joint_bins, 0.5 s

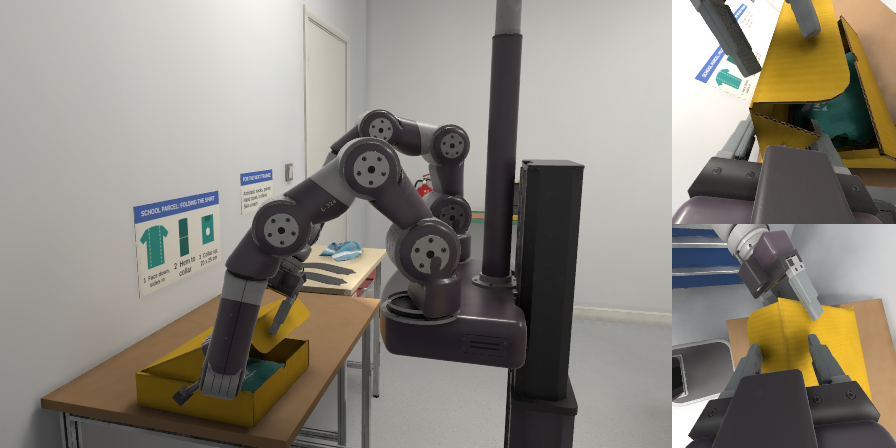R joints -26 1 64 85 -87 -19 25, 419 68 196, 29 50 -82, 95 -3 32, 67. L joints 22 35 76 54 -87 -75 -53, 472 122 140, 47 -85 -23, -43 1 -90, 69. Torso joints 762. Base. Camera -45 1014 580, 29 -94 -16, -96 -29 0

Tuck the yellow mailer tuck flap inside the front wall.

129 128 138 119 135 128 119 182 129 131 129 126 129 126 124 166 128 128 128 128
